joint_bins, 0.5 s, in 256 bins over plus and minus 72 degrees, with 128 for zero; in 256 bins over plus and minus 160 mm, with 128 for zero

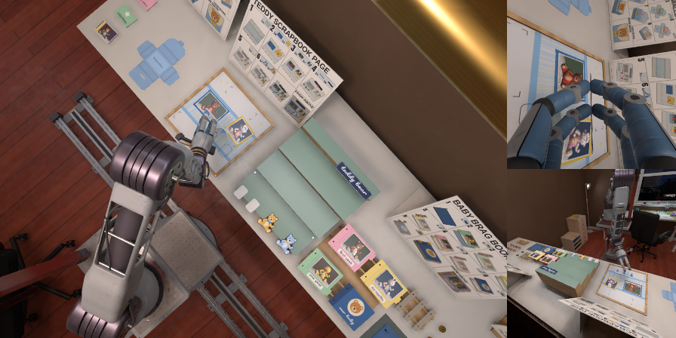R joints -23 60 127 -18 -63 25, 643 294 125, 61 57 -55, 67 -1 74, 0, tips 18 -8 147, 18 5 147, -18 7 147, -18 -7 147. Torso joints 603. Base. Camera 620 -13 1192, 3 6 -100, 75 -66 -1

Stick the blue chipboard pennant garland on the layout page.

102 138 126 150 124 135 0 128 127 128 128 128 128 128 128 128 128 128 128 128 128 128 128
